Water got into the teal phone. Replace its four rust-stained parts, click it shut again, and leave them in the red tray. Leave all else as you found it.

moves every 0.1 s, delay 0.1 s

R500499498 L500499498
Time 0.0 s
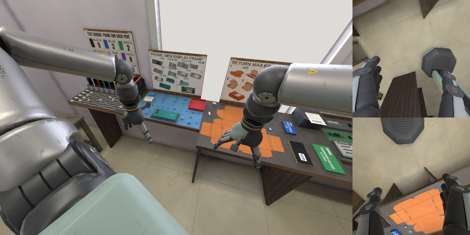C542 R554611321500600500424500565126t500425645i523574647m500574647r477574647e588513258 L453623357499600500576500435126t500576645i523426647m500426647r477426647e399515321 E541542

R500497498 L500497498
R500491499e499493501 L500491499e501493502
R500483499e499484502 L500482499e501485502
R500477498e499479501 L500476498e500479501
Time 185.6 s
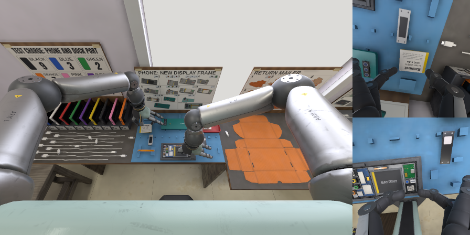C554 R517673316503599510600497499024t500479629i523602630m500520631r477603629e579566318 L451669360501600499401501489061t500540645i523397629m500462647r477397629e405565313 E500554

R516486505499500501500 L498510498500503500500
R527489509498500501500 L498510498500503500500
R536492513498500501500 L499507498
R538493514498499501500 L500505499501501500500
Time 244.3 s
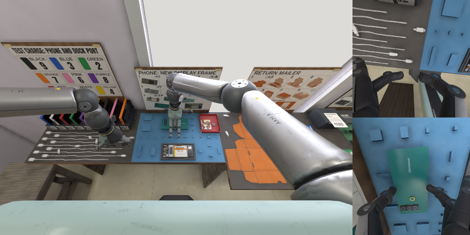C554 R496674365500600499500499400066t500458645i523603629m500541646r477603629e545571319 L428656318500600500600500505028t500524629i523401632m500478631r477397629e372547289 E500554

hold
Rt500502500m500498501
Rt500505500m500495500
hold
Rm500495500
Rt500505500
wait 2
Rt500505500
hold
Rm500499500
Rt500505500
hold
Rt500505499
Rm500499500
Rt500505499
Rt500505500
hold
Rt500505500
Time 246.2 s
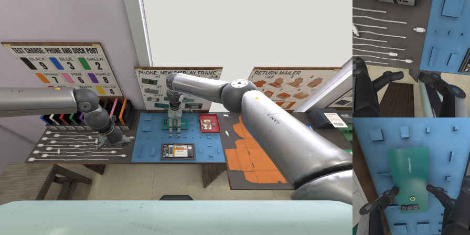C554 R496674365500600500500500400058t500465645i523603629m500541646r477603629e545571319 L428656318500600500600500505028t500524629i523401632m500478631r477397629e372547289 E500554

hold
Rt500505500
hold
Rt500502500m500496500
Rt500509498i500496504m500486499r500496504
Rt500515496i500494505m500476496r500494505
Rt500517496i500494505m500474495r500494505
Ri500494505r500494505
Ri500494505r500494505
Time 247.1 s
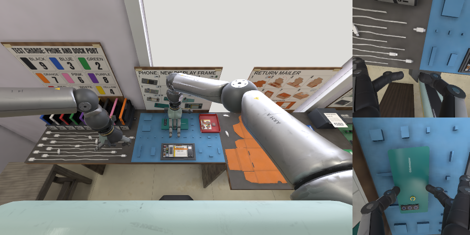C554 R496674365500600499500499400056t500466645i523597634m500539646r477597634e545571319 L428656318500600500600500505028t500524629i523401632m500478631r477397629e372547289 E500554

Ri500494505r500493505
Ri500493505r500493505
hold
Rr500495503
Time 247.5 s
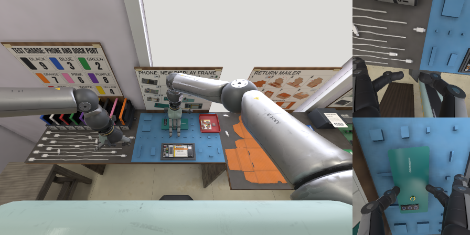C554 R496674365500600499500499400056t500466645i523591639m500539646r477590639e545571319 L428656318500600500600500505028t500524629i523401632m500478631r477397629e372547289 E500554

R501500497
R502493496i500498501
R502486493r500497502
R503485480
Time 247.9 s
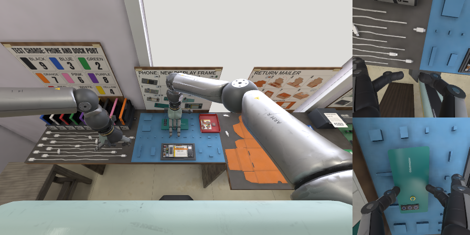C554 R496672364500600499500499400056t500466645i523588641m500539646r477586642e548570320 L428656318500600500600500505028t500524629i523401632m500478631r477397629e372547289 E500554

R505489464i500497502r500497501
R507494453i500497502r500499500
R506497449e525497501
R506499447i500499500r500497501e520492501 L501499499
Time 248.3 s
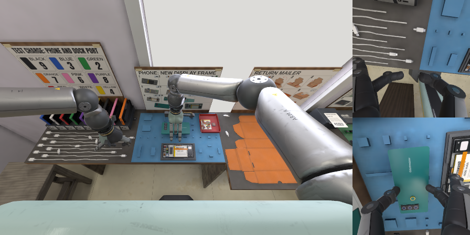C554 R498669349500600500500500400056t500466645i523585642m500539646r477583643e561569320 L428656318500600500600500505028t500524629i523401632m500478631r477397629e372547289 E500554

R506499447e516496500
R506499451e511496500
R505500458i500498501r500497501e507495500
R504503469i500496502
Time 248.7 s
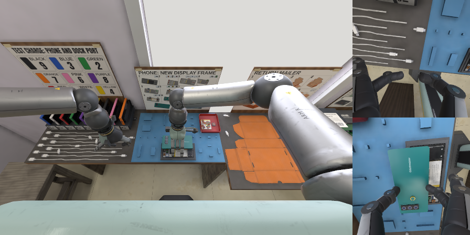C554 R500668328500600500500500400056t500466645i523584642m500539646r477580644e567566321 L428655318500600500600500505028t500524629i523401632m500478631r477397629e372547289 E500554

R503506481
R502504491
hold
Ri500498501
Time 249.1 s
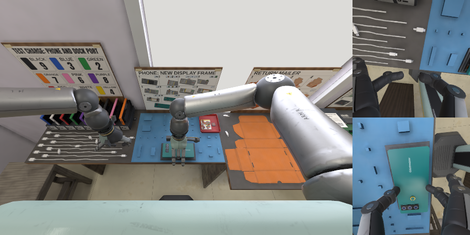C554 R501670321499600500500500400056t500466645i523581644m500539646r477578645e568568320 L428656318500600500600500505028t500524629i523401632m500478631r477397629e372547289 E500554

hold
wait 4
R500500500
hold
hold
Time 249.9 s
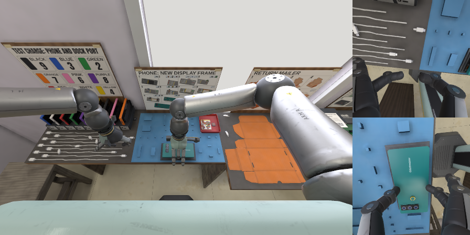C554 R501670321499600500500500400056t500466645i523579645m500539646r477578645e568568320 L428656318500600500600500505028t500524629i523401632m500478631r477397629e372547289 E500554

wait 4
R502502500
R502504501500500501500
R501505500
R501504499
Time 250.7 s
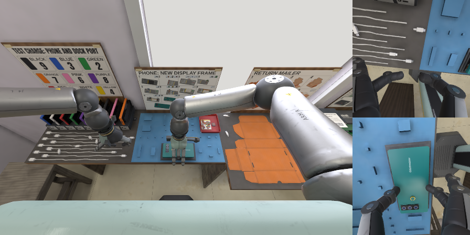C554 R501672321499600499500499400056t500466645i523579645m500539646r477578645e568569320 L428656318500600500600500505028t500524629i523401632m500478631r477397629e372547289 E500554

R501503499
R501503499
R501504499
R501505499
